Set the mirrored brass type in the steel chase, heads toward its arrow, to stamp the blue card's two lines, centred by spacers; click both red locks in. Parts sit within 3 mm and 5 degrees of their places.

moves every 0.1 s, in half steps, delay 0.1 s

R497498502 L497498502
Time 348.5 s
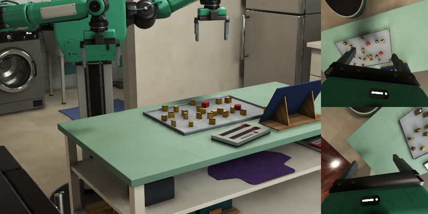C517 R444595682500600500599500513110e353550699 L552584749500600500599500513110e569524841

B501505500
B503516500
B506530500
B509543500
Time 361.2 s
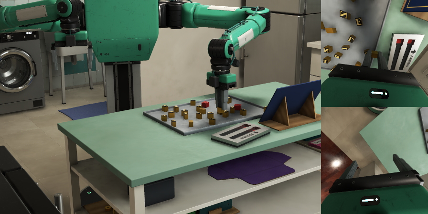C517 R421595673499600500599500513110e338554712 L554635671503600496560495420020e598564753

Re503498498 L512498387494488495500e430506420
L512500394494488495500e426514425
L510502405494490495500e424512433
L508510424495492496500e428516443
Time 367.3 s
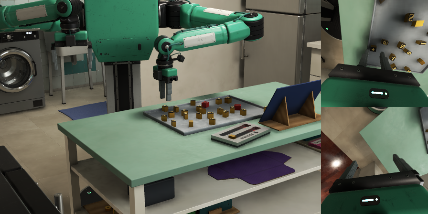C517 R421595673500600500599500513110e338553712 L502638719500600500555500416034e591569744

L497528507502498499500
L499534506
L499534506
L501526504
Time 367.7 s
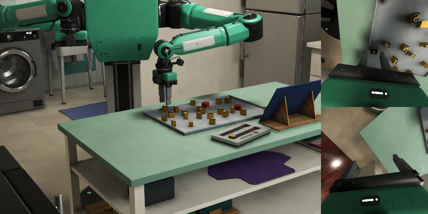C517 R420595673500600500599500513110e338553712 L502643719500600501556500417034e590570744

L500516503
L500508500
hold
hold
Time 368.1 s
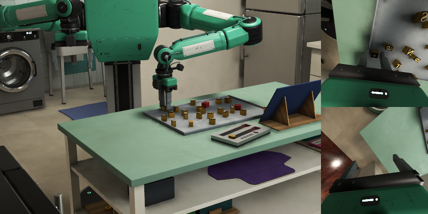C517 R420595673500600500599500513110e338553712 L502647720500600501555500417034e589573744

hold
L500498503498500501466
hold
hold
hold
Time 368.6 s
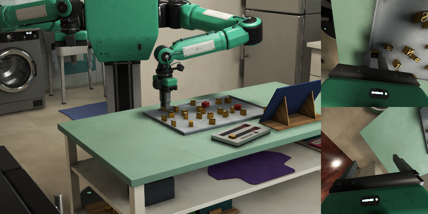C517 R420595673500600500599500513110e338553712 L502647720500600500555500417020e589573744

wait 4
L501484502
L503460498
L517446476499498498500
L540448445498496497500
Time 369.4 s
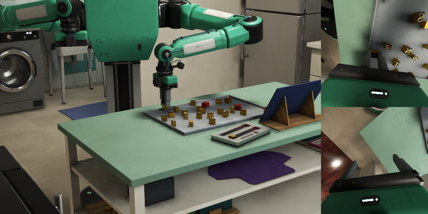C517 R420595673500600500599500513110e338553712 L502644719500600500556500417020e590571744

L559462417498494497500
L569480403496494498500e511480512
L573490398496494498500e508488509
L573496398495492496500e499492498
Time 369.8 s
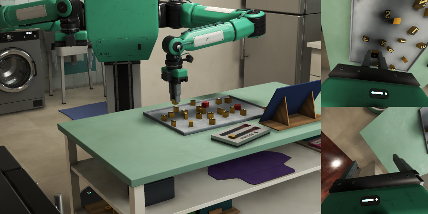C517 R420595673500600500599500513110e338553712 L514636702502600498559498419020e593565747

L573498398495492496500
L572498396493494497500
L572496396493494497500
L573498398495494496500e475502471
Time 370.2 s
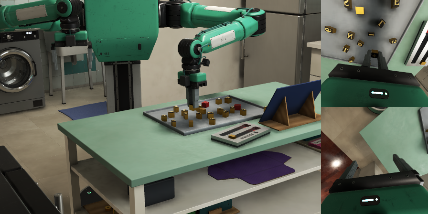C517 R420595673500600500599500513110e338553712 L530636679504600496563494422020e593565747

L570498398495494496500e469498466
L572498396494494495500e461502459
L571500399494494495500e457510459
Re505502497 L566502405495494496500e450510452
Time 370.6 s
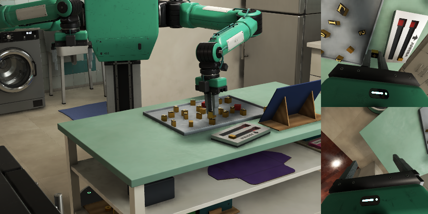C517 R421595673500600500599500513110e338553712 L546636656506600493566491426020e587565740

L558506416495494496500
L547512428495494496500
L533518450
L519528475
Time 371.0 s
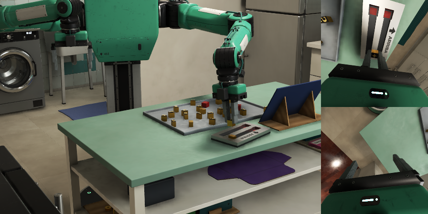C517 R421595673500600500599500513110e338553712 L560637637509599491569488429020e577567731

L508524490
hold
hold
L498498504
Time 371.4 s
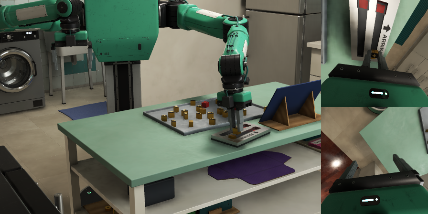C517 R421595673500600500599500513110e338553712 L562642633510599491569487429020e573570729

hold
hold
L500504503
L500510503
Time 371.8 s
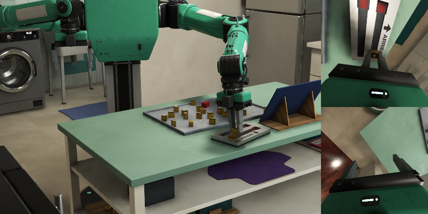C517 R420595673500600500599500513110e338553712 L562642633510599490569486429020e573570729

L500508503
L498504504
hold
L498500504
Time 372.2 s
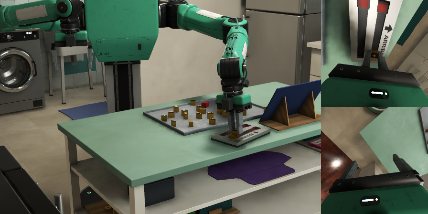C517 R420595673500600500599500513110e338553712 L562645633510599491569486429020e572571729

L498502504503498505500
L500506503510500510500
L500508500514500512500
L497508500511500512500
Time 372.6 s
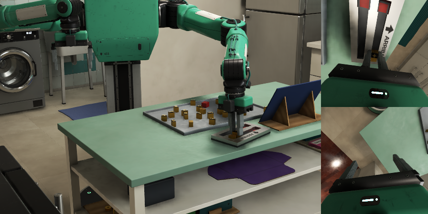C517 R421595673500600500599500513110e338553712 L562646633505600495570494429020e570573728

L494504499507500507500
hold
L494498499
L496498501
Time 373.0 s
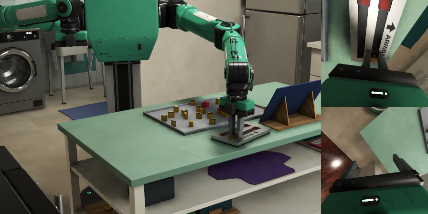C517 R420595673500600500599500513110e338553712 L562647632500600500571500429020e564575724

L496498501
hold
hold
L498498501498500501514
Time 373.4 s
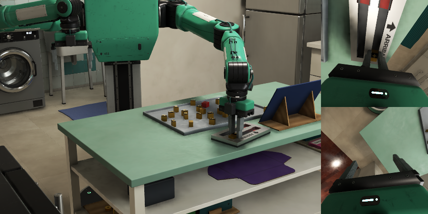C517 R421595673500600500599500513110e338553712 L561647632500600500571500429020e563575724

hold
hold
hold
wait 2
L497484507
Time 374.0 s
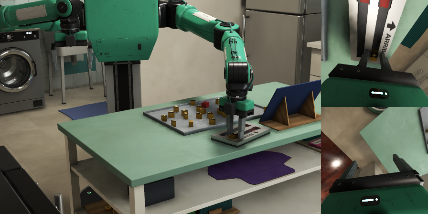C517 R420595673500600500599500513110e338553712 L561647631500600500571500429034e563575724

L496458508500498500500
L483442524500490500500e530466515
L460448555500476500500
L443462579502464499500
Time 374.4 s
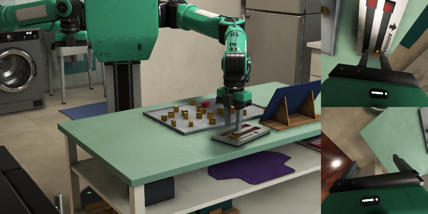C517 R420595673500600500599500513110e338553712 L558639635500600500575500433034e568570726

L429480594502458499500
L419492600500454500500e550490541
L418498603501450502500e540494536
L417500604501450502500e528500527
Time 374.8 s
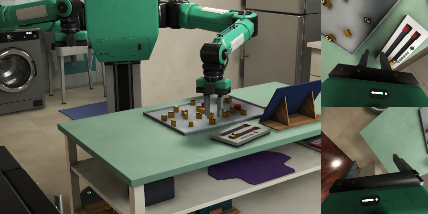C517 R420595673500600500599500513110e338553712 L542635655501600499592499461034e583566737

L417502604501450502500e523500523
L418504606501450502500
L418500603503452500500
L422502598503454500500
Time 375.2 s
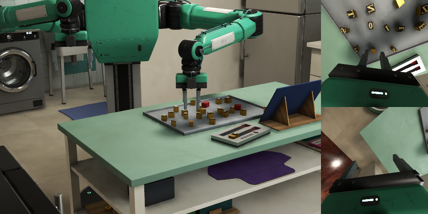C517 R420595673500600500599500513110e338554712 L524635678500600499600500498034e589566743

L430504588500458500500
L443506572500466500500e493506493
L457512554501474502500e493506493
L471514535501484502500
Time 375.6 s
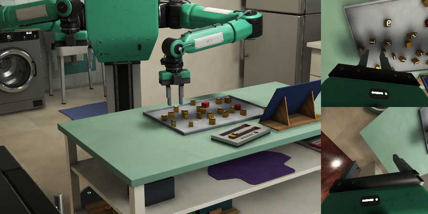C517 R420594673500600500599500513110e338553712 L510636695501600499597499526034e589567743

L485510517501492502500
L495502506
L500498503
hold
L500502503
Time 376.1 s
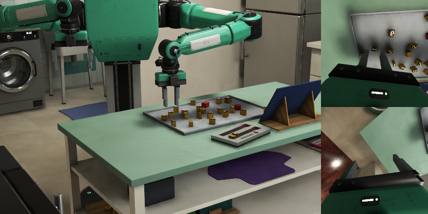C517 R420595673500600500599500513110e338553712 L508638698500600500595500532034e588568742

L499514506500496500500
L499526508500492500500
L499532506
L498530504500498500500
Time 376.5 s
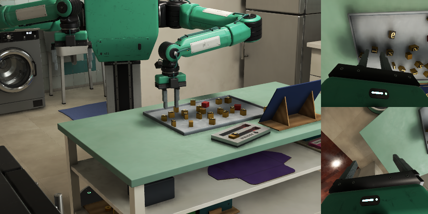C517 R420595673500600500599500513110e338553712 L508642699500600500594500535034e588570742

L500524503
L500514503
hold
hold
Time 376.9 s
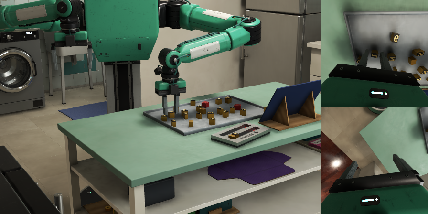C517 R420595673500600500599500513110e338553712 L507647699500600500594500535034e588573742

L501498502499500498466
hold
hold
hold
